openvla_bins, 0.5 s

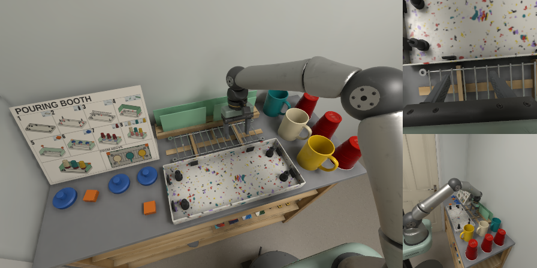R 141 -3 763, 9 81 57, -96 22 -16, 75. Base. Camera 682, -1 -62 -78

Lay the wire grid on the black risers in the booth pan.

72 116 135 178 116 137 173 128 128 128
